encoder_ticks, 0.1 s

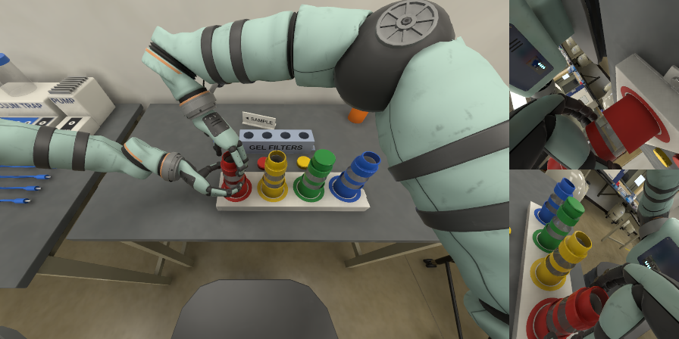R joints 126 13 -96 64 -98 144 -28, 413 55 146, 0 0 -100, -73 -69 0, 59, tips 8 2 104, 19 73 105, 4 75 105. L joints 106 74 -117 123 17 42 -46, 405 60 95, 47 -83 -29, 87 49 0, 62, tips 12 -1 104, 18 -75 105, 3 -76 105. Torso joints 193. Base. Head 0 43. Camera 174 2 442, 59 0 -81, 0 -100 0
3479,2191,954,2775,933,3686,1728,59,8,2,104,19,73,105,4,75,105,3252,2889,711,3447,2240,2527,1529,62,12,-1,104,18,-75,105,3,-76,105,193,0,0,2048,2048,2538

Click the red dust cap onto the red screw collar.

3515,2197,938,2765,939,3720,1684,58,11,3,104,19,74,105,4,75,106,3267,2936,689,3474,2204,2547,1540,64,12,-1,105,18,-77,105,3,-77,105,193,0,0,2048,2048,2538
